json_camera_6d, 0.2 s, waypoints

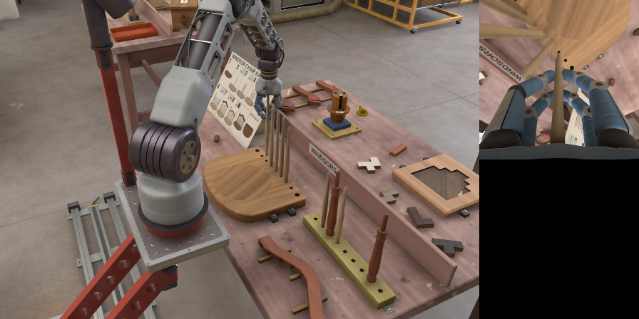R 105 -168 1590, 3 80 60, -97 -13 22, 7, tips 18 -12 146, 18 11 147, -18 5 145, -18 -5 145. Base. Camera 1012, -2 -82 -57
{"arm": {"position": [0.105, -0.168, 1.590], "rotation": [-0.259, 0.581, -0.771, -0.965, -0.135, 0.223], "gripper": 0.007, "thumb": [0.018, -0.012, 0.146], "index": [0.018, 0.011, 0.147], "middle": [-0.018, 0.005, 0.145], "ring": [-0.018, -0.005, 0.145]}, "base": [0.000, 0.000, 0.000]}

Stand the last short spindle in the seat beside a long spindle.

{"arm": {"position": [0.106, -0.154, 1.599], "rotation": [-0.259, 0.581, -0.772, -0.966, -0.135, 0.223], "gripper": 0.000, "thumb": [0.018, 0.004, 0.139], "index": [0.020, -0.014, 0.134], "middle": [-0.018, -0.013, 0.135], "ring": [-0.018, 0.015, 0.134]}, "base": [0.000, 0.000, 0.000]}
